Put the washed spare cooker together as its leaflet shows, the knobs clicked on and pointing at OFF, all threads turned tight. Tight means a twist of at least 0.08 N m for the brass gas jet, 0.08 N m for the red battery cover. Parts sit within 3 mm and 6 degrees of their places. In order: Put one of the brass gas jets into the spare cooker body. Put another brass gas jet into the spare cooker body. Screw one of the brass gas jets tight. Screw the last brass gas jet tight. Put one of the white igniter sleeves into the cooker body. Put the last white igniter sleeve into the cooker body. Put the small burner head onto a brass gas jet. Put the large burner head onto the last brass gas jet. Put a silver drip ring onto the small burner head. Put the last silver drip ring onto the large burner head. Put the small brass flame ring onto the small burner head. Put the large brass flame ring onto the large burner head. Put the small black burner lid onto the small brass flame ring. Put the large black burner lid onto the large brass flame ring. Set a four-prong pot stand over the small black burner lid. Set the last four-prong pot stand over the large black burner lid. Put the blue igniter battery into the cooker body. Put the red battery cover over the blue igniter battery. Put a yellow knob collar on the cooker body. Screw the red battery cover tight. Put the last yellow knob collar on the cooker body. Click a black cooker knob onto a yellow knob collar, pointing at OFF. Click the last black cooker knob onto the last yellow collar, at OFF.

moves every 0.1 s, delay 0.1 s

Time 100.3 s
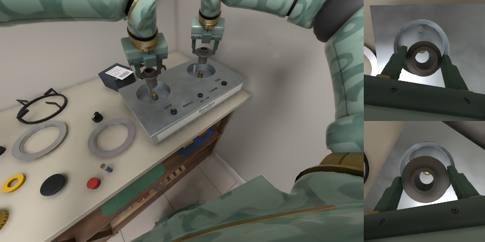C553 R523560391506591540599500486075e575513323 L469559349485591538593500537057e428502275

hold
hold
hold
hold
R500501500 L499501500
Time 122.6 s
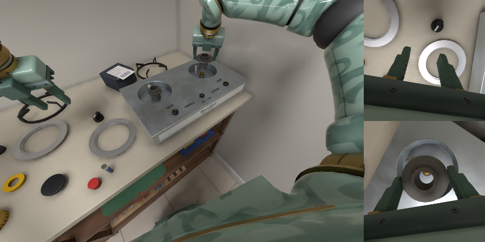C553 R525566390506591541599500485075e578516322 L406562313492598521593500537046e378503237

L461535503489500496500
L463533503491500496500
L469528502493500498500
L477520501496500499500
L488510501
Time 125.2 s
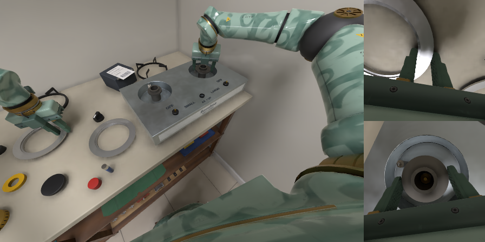C553 R525580392506591540599500485075e578523324 L384598312500600500593500536024e375522243

hold
hold
R500499500500500500510
R500499500500500500509
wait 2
R501493499 L501494499
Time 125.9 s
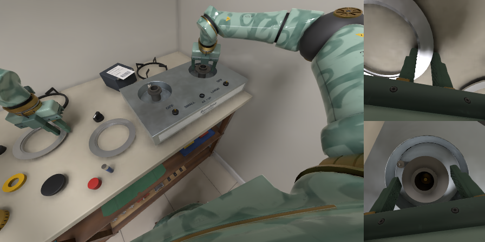C553 R525580393506591540599500485084e578523324 L384598312500600500593500537024e375522243

R501481499 L502485498
R495472493500497500500 L506474493e500482492
R486469483499491500500 L513466486500500501500
R477474472497486500462 L514461489
R469482463496482500500 L508459500
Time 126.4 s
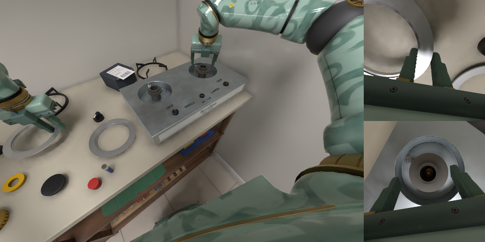C553 R522570389504592540600500491084e578518323 L387589309500600501593500536024e375516240

R463489458495479500500 L497461515
R462495456495477499500 L488467528
R462498455495475499500 L481473535
R461500454494474498500 L478479538
R462502454494472498500 L479484535
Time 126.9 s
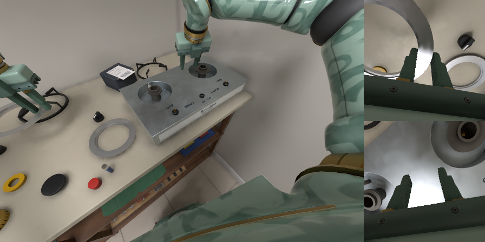C553 R503565368491594532596500529046e576514323 L384570319500600500593500536024e381508247

R462503454494471498500 L483489528
R463504453495471497500 L489493517
R463504453495470496500 L495497507
R463505453496470496500
R463506454496470496500
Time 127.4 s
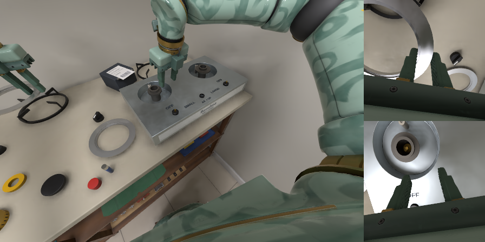C553 R485566346484597517572499570046e563513325 L376565331500600500593500536024e392511260

R464507455496471495500
R465508455497471495500
R465509455498472495500
R465509456499473495500
R466511457500474495500
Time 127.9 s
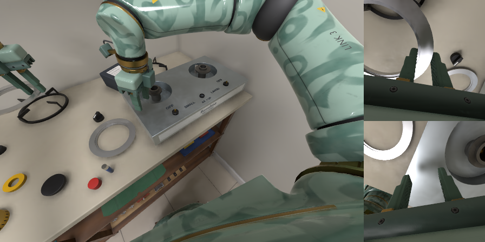C553 R463571320489599502520500598046e541512324 L376565331500600500593500536024e392511260

R466512458500476496500
R466514458500477496500
R467516459500479497500
R472518465500483498500
R480519475501488499500
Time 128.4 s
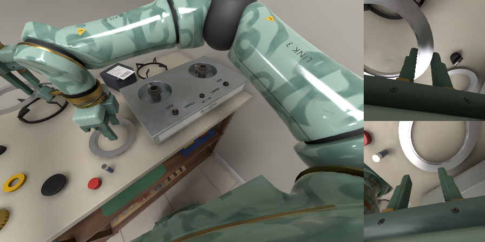C553 R444578298498600499476500597046e516514315 L376565331500600500593500536024e392511260

R489515486501493499500
R496507494500497500500
hold
hold
R501509500
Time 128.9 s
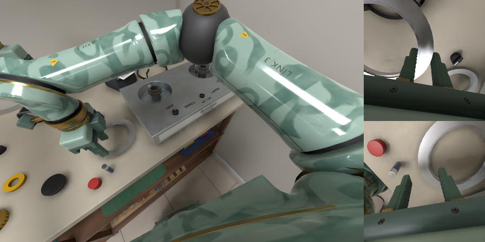C553 R439584291500600500463500593046e507518310 L376565331500600500593500536024e392511260

R502519501
R502525501
R502525501
R501520499
R501514499
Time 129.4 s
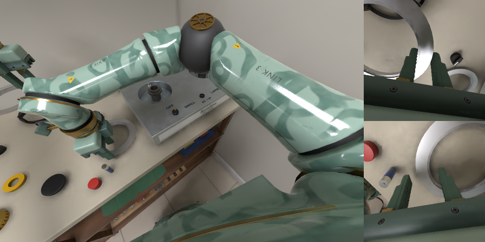C553 R439594292500600500464500593046e507523311 L376565331500600500593500536024e392511260

R501507500
hold
hold
R500499499500500500465
hold
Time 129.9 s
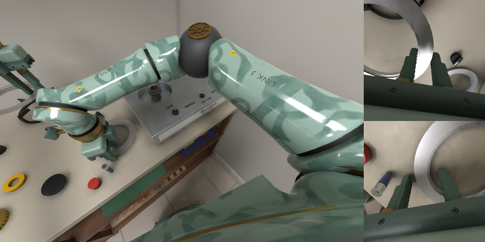C553 R439598292500600500464500593046e507526312 L376565331500600500593500536024e392511260

hold
hold
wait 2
R500485499
R500470500500501500500
R498456502501503500500
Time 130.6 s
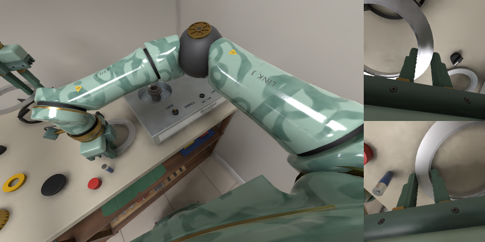C553 R439596291500600500464500593024e507524311 L376565331500600500593500536024e392511260

R498450505501504500500
R504451515500505500500
R515458526500506500500
R526470535500506500500
R532480539500506500500 L503499500500501500500
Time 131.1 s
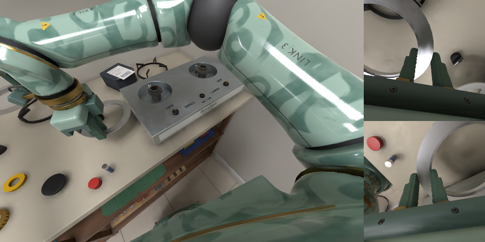C553 R440574296500600500470500595020e513510312 L376565331500600500593500536024e392511260

R536487540500506500500 L513498500500504500500
R538491539501506500500 L526498500500508500500
R540494539501507499500 L541497500500514501500
R541495539500507499500 L550496500500518500500
R541497539500507500500 L553496501500521500500
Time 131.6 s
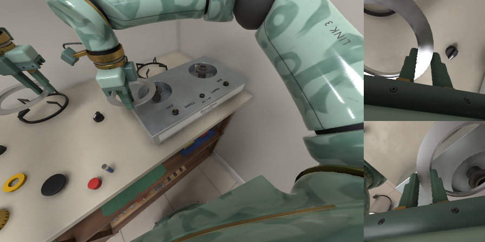C553 R460565319499600500483500598020e533506320 L387565331499600500597500525024e392508259

R540498538501507500500 L553498501499524500500
R540499538501507499500 L554498501499526500500
R541500537500508499500 L554498501500527500500
R541501537500508500500 L554498501500527499500
R541501537501507500500 L554499501500527499500
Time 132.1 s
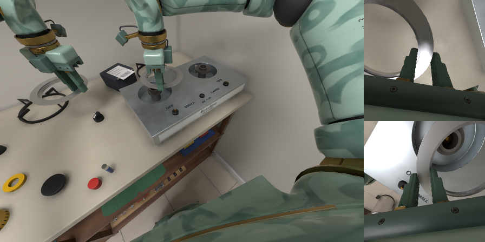C553 R482565339500600499496501600020e553506323 L415564332499600500598501480024e398505262

R541502537501506500500 L553500501500528500500
R541503537501506500500 L553501501500528500500
R541504537501506500500 L553501502500527500500
R541505536501506499500 L553502502500526500500
R540507534501505499500 L553503501500525500500
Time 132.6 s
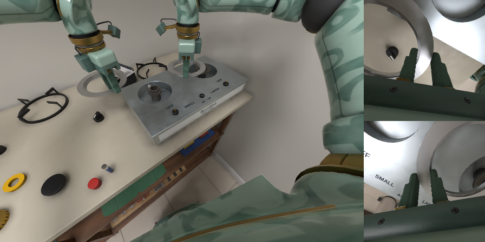C553 R505567359499600500508500600020e568509323 L444565333500600500575500434024e410504270

R537509532500504500500 L553505501500523499500
R528509524500503500500 L551508501500520499500
R517509515 L545511502500517500500
R507505506 L532512501501513500500
L518512500501508500500
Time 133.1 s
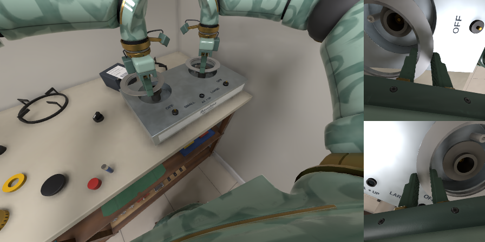C553 R522572374500600499515501599020e573513323 L471569334500600499543499410024e428507277

R499499499501501500500 L507507499
hold
R500499499501500500500 L500499500501500500500
hold
hold
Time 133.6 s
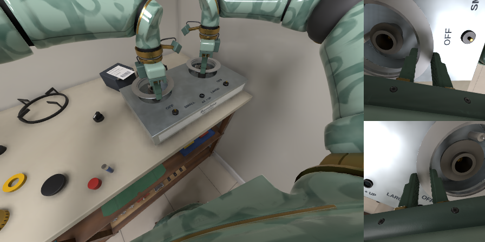C553 R522573374500600500515500599020e574514323 L476572334500600500536500407024e431509278

hold
hold
hold
L499499499
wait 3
L501500499497500499500
R500499499500500500500 L502501499495500497500
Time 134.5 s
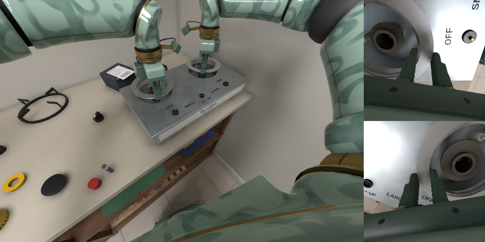C553 R522573374500600500515500599020e574513323 L476572335500600500536500407024e431509278

R501500498498500501500 L502502499494500497500
R502502496497500501500 L501502499495500498500
R502505497498500501500 L501504499497500499500
R501507498 L500506499
R500506500501500500500 L500507500
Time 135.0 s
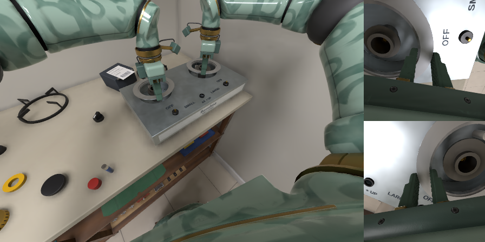C553 R523574373499600497515503599020e574514323 L476574334504599491536490407024e434512280

R500505500 L499506500501500500500
R501505500503500500500 L500505500503500501500
R501505501504500500500 L500504501504500502500
R500504500505500500500 L500504500504500502500
R500505500504500499500 L500505499504500501500
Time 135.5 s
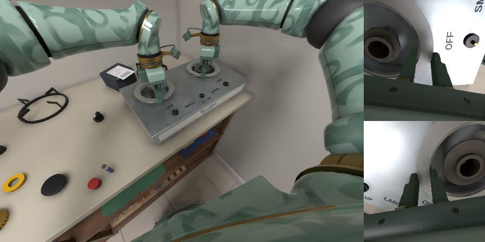C553 R523577374499600499515501599020e575516323 L476577335503600493536492407024e433514280

R500504499504500499500 L500504499504500501500
R500503499 L500503499503500501500
R501501499502501500500
hold
hold
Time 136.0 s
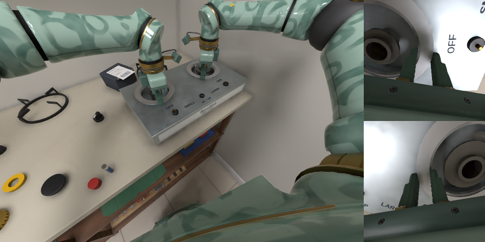C553 R523580374500600506515494599020e577517323 L476580335501600499536499407024e431514280

R500499500500500500500
hold
hold
R500499499500500500512 L500500499500500500510
L500499499500500500508
hold
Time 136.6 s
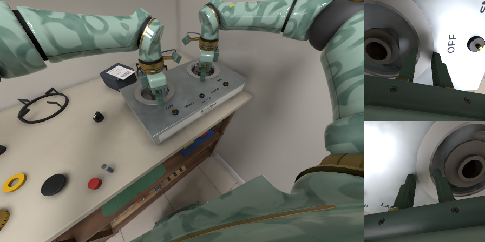C553 R523580374500600506515494599032e577517323 L476580335501600499536498407034e431514280

hold
R500497500500501501500 L500498500
R501486502500506502500 L501489499501497499500
R501475507501514505500 L504480496502492498500
R502471519503529511500 L513475488504480494500
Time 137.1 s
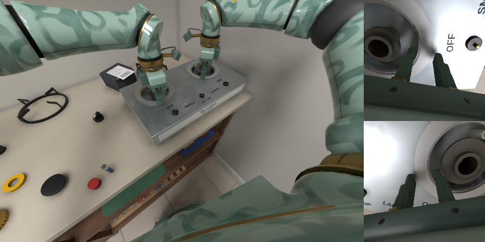C553 R523576374498600506522495597032e577516323 L477577334502600500539499408032e430513279

R505475532505542516540 L522475481507468490540
R508481541508548517540 L527479478511462489540
R508486544511547516540 L528485477513459490540e484483488
R508491540511539512524e503506500 L528488476515459491510
R508494532509528507500e498503501 L527490476515461493500
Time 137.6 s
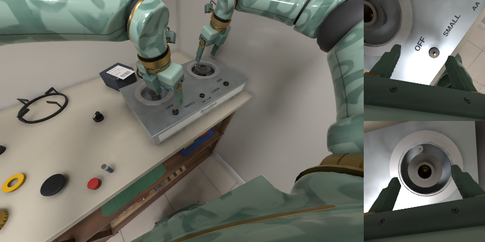C553 R526565393483594528584499555096e582517322 L489566324513597523586501448078e422504274

R505495519506515503500e497499500 L522492479512469495500
R502499506503505501500 L516496483507480497500
R500500501 L508498491503490499500
hold
hold
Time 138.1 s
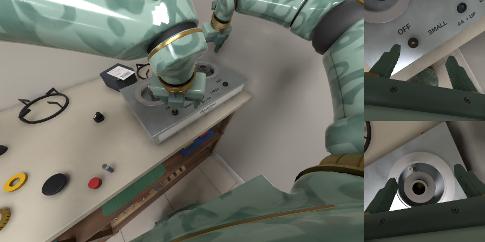C553 R528565400485591537593500537096e580519323 L498564316506591541599500486078e428496272

hold
hold
B500501505
B501502513
L499499499 B503504523
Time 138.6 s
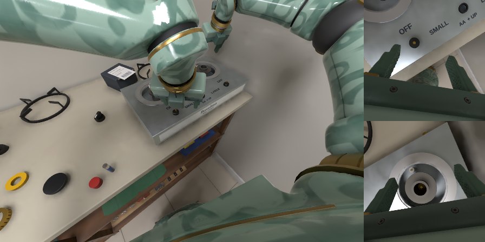C553 R528565400484591538593500538096e581519322 L497564316506591541599500486078e428496273

B504506532
B504508541
B505510550
B506511557
B507512564
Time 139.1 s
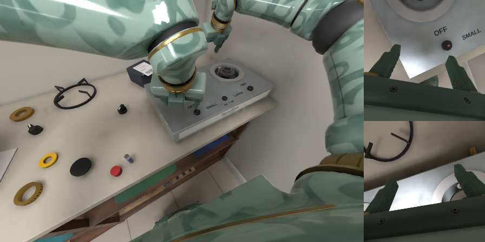C553 R528565400484591538593500538096e583519321 L498564316506591541599500486078e430496274

B507513570
B508514574
B508515578
B508516581
B508516582
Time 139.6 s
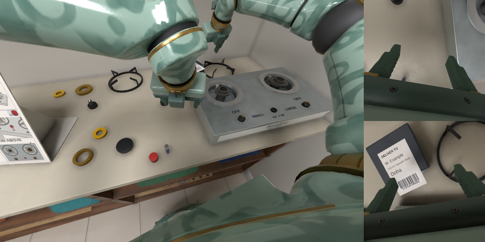C553 R528565400485591537593500538096e580519322 L498564316506591540599500486078e428496272

B508516583
B508516582
B508515579
B508515576
B507514572
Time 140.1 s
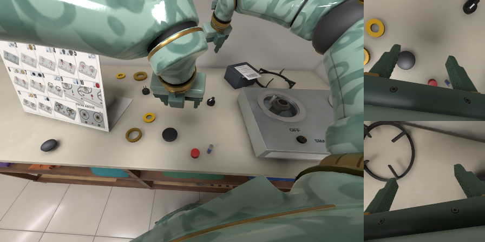C553 R528565400485591537593500538096e585519320 L498564316506591540599500486078e431496274

B507513567
B506511560
B506510552
B505509545
B504507536
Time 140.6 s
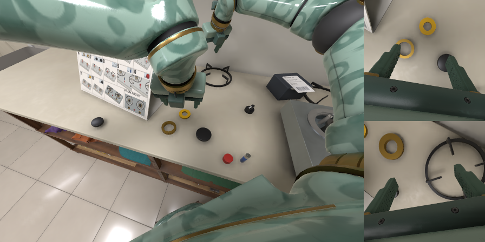C553 R528565400485591537593500538096e583519321 L498564316506591540599500486078e430496273

B503505527
B502503517
B501501508
hold
hold
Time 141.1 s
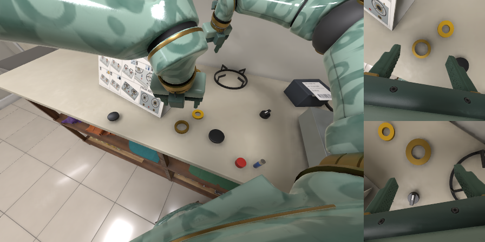C553 R528565400485591538593500538096e581519322 L498564316506591540599500486078e428496272

hold
hold
R495510506 L500510499
R489522514 L500523500
R483533520 L500535501
R480537523 L500539501500499500500
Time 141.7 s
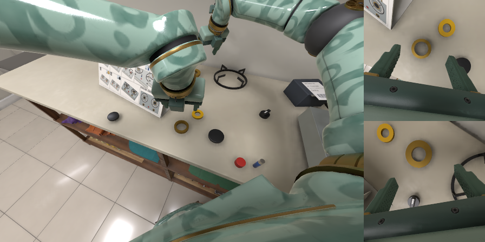C553 R526570404485591537593500538096e576521325 L498569317506591540599500486078e428499274

R482533520 L500534500
R487524515 L501525499
R493512508 L501513499
hold
hold
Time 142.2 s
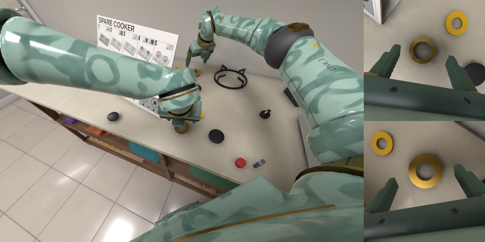C553 R519584412485592537593500538096e561530328 L498584317505591540599500487078e430507278

R500499500
hold
hold
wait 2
R500499499
hold
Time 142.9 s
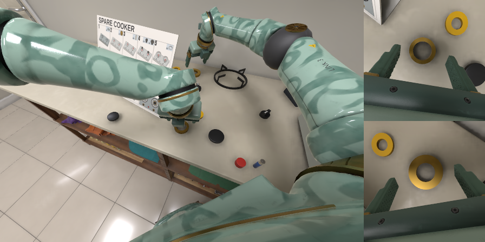C553 R518585413485591538593500538096e561530328 L498584317505591540599500487078e430507278

hold
R498509502 L500509503
R497519505 L500519506
R497526505 L501526506
R498525503 L501525504500500499500
R500520501 L500520500
